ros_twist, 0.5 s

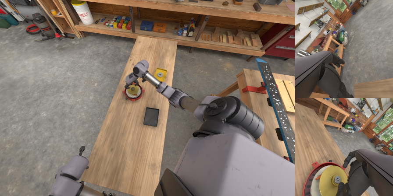R 538 -339 113, 0 0 -100, 62 78 0, 25, tips 16 19 109, 23 74 110, 5 44 75, -11 40 67, -27 38 60. L 451 295 159, -10 21 -97, -69 -72 -9, 96, tips 15 12 123, 26 -105 124, 5 -106 125, -16 -106 122, -40 -102 103. Base. Camera 193 -50 831, 23 -34 -91, -83 -55 0

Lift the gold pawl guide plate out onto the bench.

right_twist: {linear: {x: 0.008, y: -0.003, z: -0.086}, angular: {x: 0.00, y: 0.00, z: 0.00}}
right_gripper: {position: 0.025}
right_thumb: {thumb_x: 0.000, thumb_y: 0.000, thumb_z: 0.000}
right_index: {index_x: 0.000, index_y: 0.000, index_z: 0.000}
right_middle: {middle_x: 0.000, middle_y: 0.000, middle_z: 0.000}
right_ring: {ring_x: 0.000, ring_y: 0.000, ring_z: 0.000}
right_little: {little_x: 0.000, little_y: 0.000, little_z: 0.000}
left_twist: {linear: {x: 0.000, y: 0.000, z: 0.000}, angular: {x: 0.00, y: 0.00, z: 0.00}}
left_gripper: {position: 0.096}
left_thumb: {thumb_x: 0.000, thumb_y: 0.000, thumb_z: 0.000}
left_index: {index_x: 0.000, index_y: 0.000, index_z: 0.000}
left_middle: {middle_x: 0.000, middle_y: 0.000, middle_z: 0.000}
left_ring: {ring_x: 0.000, ring_y: 0.000, ring_z: 0.000}
left_little: {little_x: 0.000, little_y: 0.000, little_z: 0.000}
cmd_vel: {linear: {x: 0.000, y: 0.000}, angular: {z: 0.000}}
